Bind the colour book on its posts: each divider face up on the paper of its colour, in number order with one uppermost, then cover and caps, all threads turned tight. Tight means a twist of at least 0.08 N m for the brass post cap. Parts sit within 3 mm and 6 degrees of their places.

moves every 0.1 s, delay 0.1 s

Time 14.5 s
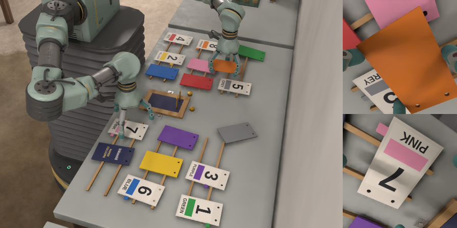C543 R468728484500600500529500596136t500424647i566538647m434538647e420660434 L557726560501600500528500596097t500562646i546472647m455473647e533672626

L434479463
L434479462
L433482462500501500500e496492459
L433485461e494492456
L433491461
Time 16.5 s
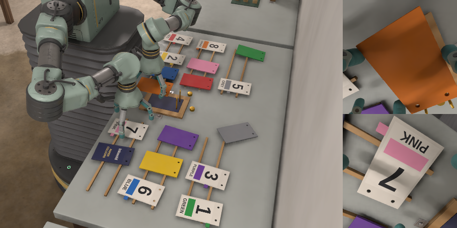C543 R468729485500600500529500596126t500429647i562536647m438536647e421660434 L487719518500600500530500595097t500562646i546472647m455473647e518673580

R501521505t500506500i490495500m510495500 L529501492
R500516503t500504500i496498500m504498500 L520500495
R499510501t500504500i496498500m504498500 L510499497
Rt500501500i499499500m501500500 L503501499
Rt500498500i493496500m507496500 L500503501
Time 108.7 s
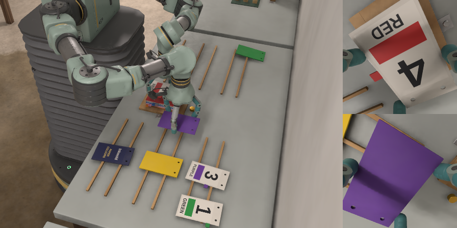C543 R511717477500600500529500596094t500437647i545527647m456526646e449653442 L500720514499600499530501595097t500562647i546473647m454473647e519672581

L499503502
L499505502
L499506501
L500507501
hold
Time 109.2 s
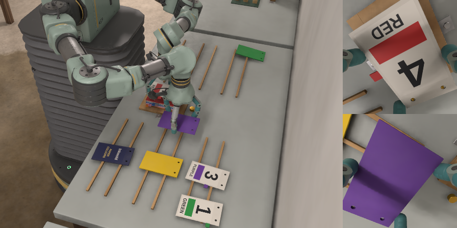C543 R511717477500600500529500596094t500437647i545527647m456526646e449653442 L499722514499600500530500595097t500562647i546473647m454473647e519673581

Le500498499
hold
L499499502
hold
hold
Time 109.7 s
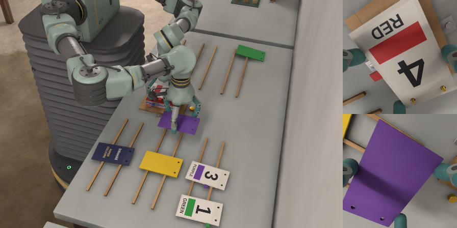C543 R511717477500600500529500596094t500437647i545527647m456526646e449653442 L500723514499600500530500595097t500562647i546473647m454473647e519673581

L499507501
L499515501
L499517501
L499513501
hold
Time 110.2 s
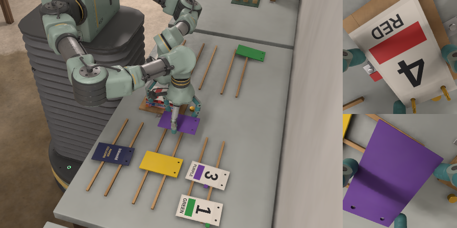C543 R511717477500600500529500596094t500437647i545527647m456526646e449653442 L499727514499600500530500595097t500562647i546473647m454473647e518675581

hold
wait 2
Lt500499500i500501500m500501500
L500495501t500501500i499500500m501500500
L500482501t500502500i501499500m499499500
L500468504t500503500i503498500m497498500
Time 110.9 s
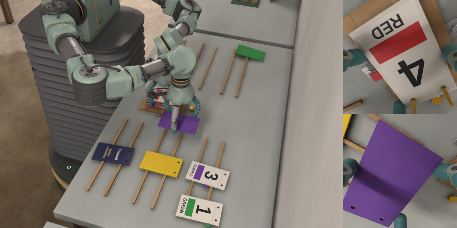C543 R511717477500600500529500596094t500437647i545527647m456526646e449653442 L499728514499600500530500595097t500563647i546473647m454473647e518676581

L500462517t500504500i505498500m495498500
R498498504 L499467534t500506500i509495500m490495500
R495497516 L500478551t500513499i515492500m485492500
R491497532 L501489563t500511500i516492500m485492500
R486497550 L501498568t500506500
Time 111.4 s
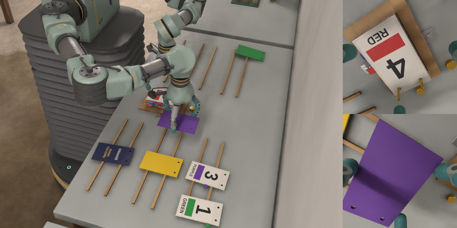C543 R510717479500600500529500596094t500437647i545527647m456526646e450653443 L500717523499600500530500595124t500575647i558466647m441466647e523669587

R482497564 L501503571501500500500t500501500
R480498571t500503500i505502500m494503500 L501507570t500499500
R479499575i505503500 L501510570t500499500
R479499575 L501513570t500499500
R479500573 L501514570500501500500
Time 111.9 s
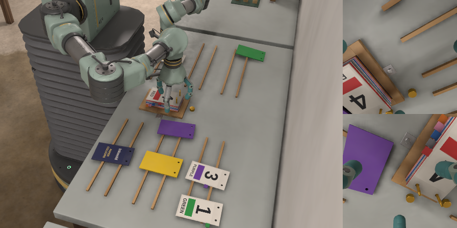C543 R504716503500600500529500596097t500442647i549528647m452527646e459655448 L501719550500600500530500595137t500577647i566462647m435462647e530672609

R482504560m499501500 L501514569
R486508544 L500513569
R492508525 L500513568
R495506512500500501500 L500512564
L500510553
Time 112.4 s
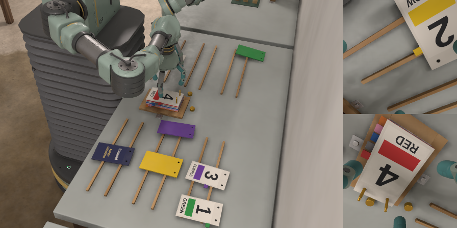C543 R499719523500600500529500596099t500442647i550529647m450528646e472660458 L502725577500600499531501595137t500577647i566462647m435462647e531677636

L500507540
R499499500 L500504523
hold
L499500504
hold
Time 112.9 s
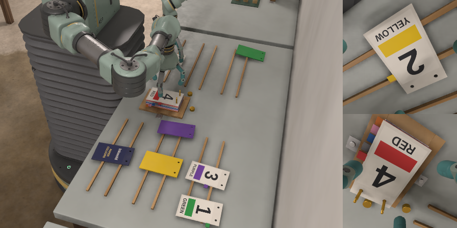C543 R499719524500600499529501596099t500442647i550529647m450528646e473660459 L502727589500600500531501595137t500577647i566462647m435462647e527678654

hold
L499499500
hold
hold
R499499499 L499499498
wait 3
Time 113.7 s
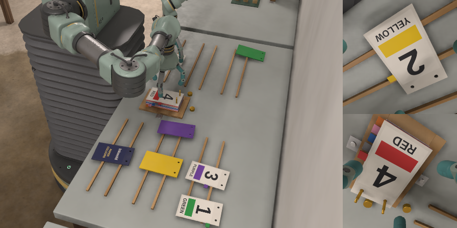C543 R499719523500600499529501596099t500442647i550529647m450528646e473660459 L502727589500600500531500595137t500577647i566462647m435462647e527678654

hold
R502494492500499499500t500496500i504502500m496502500 L499509501500500499500t500496500i497502500m503502500
R505489482t500488500i511506500m489507500 L499518501500499499500t500488500i490505500m510506500
R511489466500498499500t500484500i516509500m484509500 L499525501i490505500m510506500
R516492454500498500500 L499523500t500491500i491505500m509505500
R519496444500497500500t500491500 L499517500t500495500i491505500m504502500
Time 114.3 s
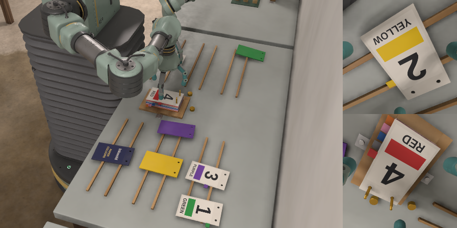C543 R500717519500600499528500596121t500431647i559534647m441534647e470658456 L502732589500600500530500595118t500567647i558466647m443467647e526681654

R521498440500497500500 L499510500t500496500i497502500m504502500
R521498440500497500500t500498500 Lt500495500i497502500m504502500
R520498442t500501500 Lt500500499i498501500
R516499452500498499500 Lt500503500i500501500m500501500
R512499463 Lt500499500i495503500m504503500
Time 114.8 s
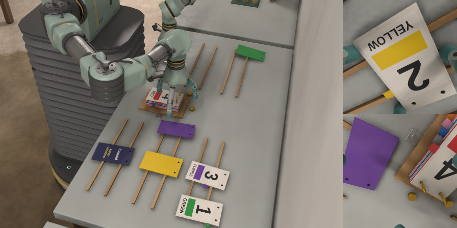C543 R508716497500600500524500597136t500423647i566538647m434538647e458655447 L502736589500600500530500595104t500560647i552470647m449470647e525683655

R507499478 Lt500494501i491505500m509505500
Lt500493500i491505500m509505500
Lt500493500i492505500m508505500
Lt500493500m505505500
Lt500495500i497504500m502504500
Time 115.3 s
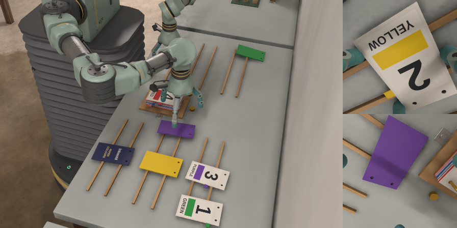C543 R511717487501600500523500597136t500424647i566538647m434538647e454654445 L502736589500600500530500595096t500561646i546472647m454472647e525683655

Lt500496500i499504500m500503500
Li501503500m499503500
Lt500497500m498502500
Li501502500
Lt500497500m499501500
Li501501500
R499498501 Lt500497500
hold
Lm499501500
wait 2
R497505490497499501500t500494500i505503500m495503500 Lt500498500i501501500
R494511478494498502500
R491520462490497502500
R488525453488496502500
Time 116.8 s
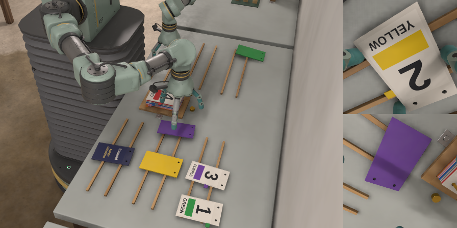C543 R510718483499600497522503597142t500418647i571541647m429541646e453655444 L502736589500600500530500595098t500561646i547472646m453472647e525683655

R488525454488496502500e487501493
R490520461490497502500
R494512476
hold
R498501496
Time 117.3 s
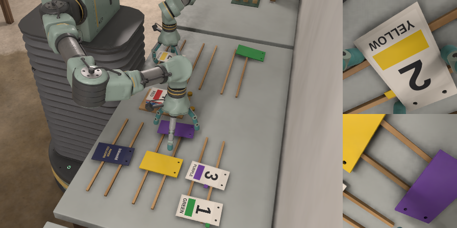C543 R507727468497599484518516597142t500418647i571541647m429541647e448655442 L502736589500600500530500595098t500561646i547472646m453472647e525683655

hold
hold
hold
Rt500502500i507504496m493504496
hold
Rm494504497
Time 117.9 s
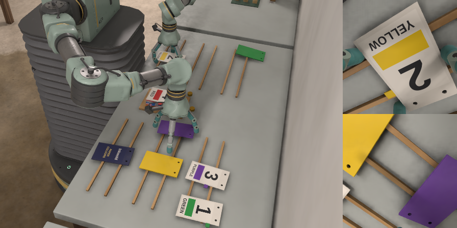C543 R507727467497599484518517597142t500418647i572542646m428541646e448655442 L502736589500600500530500595099t500561646i547472646m453472647e525683655

hold
hold
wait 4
R499505501
R499511501
R499515501
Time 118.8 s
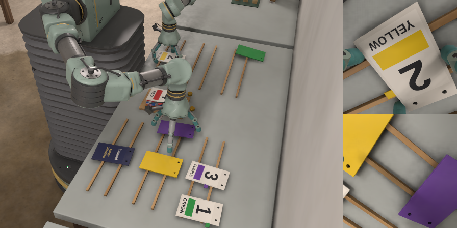C543 R506728467497599484518517597142t500420647i578545643m422545643e448656442 L502736589500600500530500595099t500561646i547472646m453472647e525683655

R500514501
R500511501
R499507501
R499503500
R499501500
